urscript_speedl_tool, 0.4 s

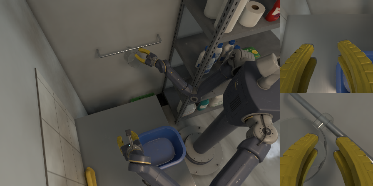R -4 1181 1034, -81 6 59, 52 -41 75, 31. L -60 993 302, -29 69 66, 91 -3 42, 41. Camera 1297, 1 87 50, 100 -1 0

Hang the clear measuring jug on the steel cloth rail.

speedl(in_tool([0.042, -0.004, -0.054, 0.00, 0.00, 0.00]), a=5) # right
rq_move(188) # right
speedl(in_tool([0.000, 0.000, 0.000, 0.00, 0.00, 0.00]), a=5) # left
rq_move(162) # left
